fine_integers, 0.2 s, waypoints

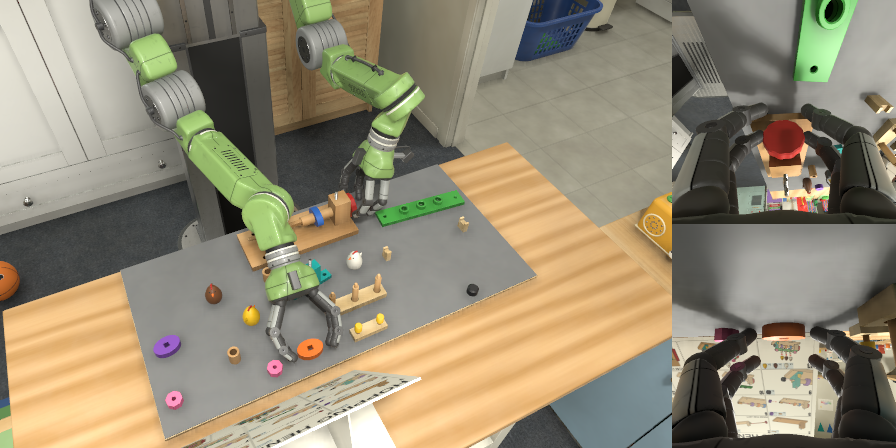R 715 -82 36, 83 -4 -56, 5 100 0, 59, tips 18 -38 147, 18 37 147, -18 38 146, -18 -37 146. L 450 143 52, 5 -32 -95, 100 -3 7, 36, tips 18 26 147, 18 -26 146, -18 -30 147, -18 30 147. Base. Camera 1131 -249 869, -59 30 -75, 43 90 2
71461,-8160,3647,551,21644,-248,5903,1834,-3775,14671,1842,3729,14687,-1842,3764,14637,-1842,-3748,14648,45049,14345,5182,20603,19758,-2702,3619,1842,2611,14663,1842,-2608,14637,-1842,-3037,14695,-1842,3043,14700,0,0,0

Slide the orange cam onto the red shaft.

71445,-8180,3524,536,21666,-270,4619,1834,-2925,14671,1842,2879,14687,-1842,2964,14637,-1842,-2898,14648,45074,14324,5172,20599,19762,-2683,3630,1842,2628,14667,1842,-2642,14683,-1842,960,12997,-1842,-961,13008,0,4,-1
